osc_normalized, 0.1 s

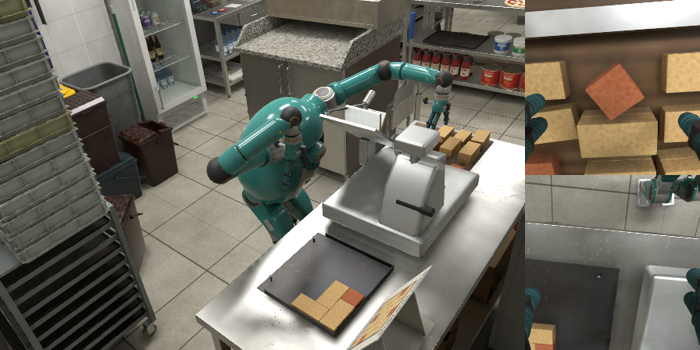R 271 -359 261, 0 0 -100, 0 100 0, 126, tips 0 -75 146, 12 74 147, -12 74 147. L 560 406 118, -1 -1 -100, 26 97 -1, 119, tips 0 69 145, 12 -68 147, -12 -68 146. Base. Camera 1000 -1497 1190, -51 66 -56, 83 54 -12

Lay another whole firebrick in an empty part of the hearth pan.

[0.000, 0.000, 0.000, 0.000, 0.000, 0.000, -1.00, 0.000, 0.000, 0.000, 0.000, 0.000, 0.000, 0.000, 0.000, 0.000, 0.087, -0.010, -0.004, 0.000, 0.010, 0.036, -0.89, 0.000, 0.000, 0.000, 0.000, 0.000, 0.000, 0.000, 0.000, 0.000, 0.000, 0.000, 0.000]
